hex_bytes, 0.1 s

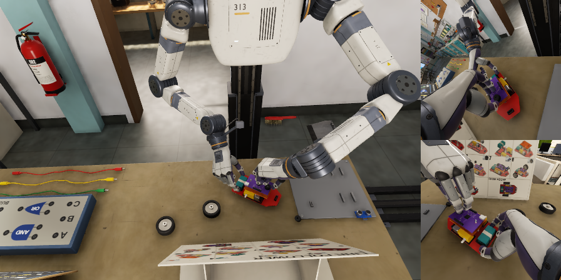R 54 747 551, 51 84 -17, -28 -2 -96, 34, tips 20 14 124, 17 82 125, 6 44 73, -10 40 65, -22 40 58. L 142 690 497, -8 100 -1, 78 6 -62, 23, tips 15 -28 124, 24 -66 125, 6 -66 125, -10 -40 66, -22 -39 59. Base. Camera 771, -5 70 72, 100 7 0

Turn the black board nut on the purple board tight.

800800800800800800AB88008008008008008008008008008008008008008008008057FD7FB800800800C13800800800800800800800800800800800800800800800800800800
